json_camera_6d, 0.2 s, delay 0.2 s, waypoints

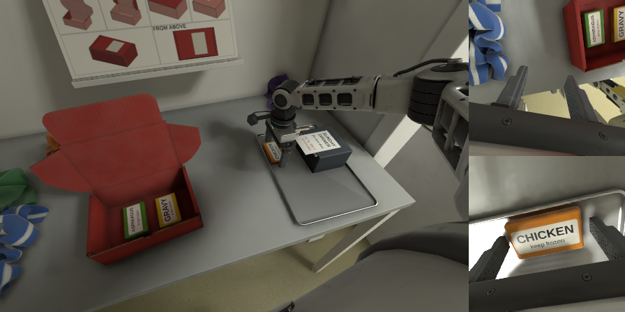R 134 -18 682, 0 66 75, -26 -73 64, 108. L -405 114 323, 14 48 87, 99 -3 -14, 50. Base. Head -24 49. Camera 1359, 0 -66 -75
{"right": {"position": [0.134, -0.018, 0.682], "rotation": [-0.966, 0.196, -0.171, -0.260, -0.726, 0.637], "gripper": 0.108}, "left": {"position": [-0.405, 0.114, 0.323], "rotation": [0.037, -0.877, 0.479, 0.990, -0.033, -0.137], "gripper": 0.050}, "base": [0.000, 0.000, 0.000], "head": [-0.426, 0.850]}

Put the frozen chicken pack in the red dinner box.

{"right": {"position": [0.135, -0.018, 0.683], "rotation": [-0.964, 0.202, -0.173, -0.266, -0.726, 0.634], "gripper": 0.075}, "left": {"position": [-0.406, 0.113, 0.324], "rotation": [0.035, -0.876, 0.482, 0.991, -0.033, -0.132], "gripper": 0.050}, "base": [0.000, 0.000, 0.000], "head": [-0.424, 0.850]}
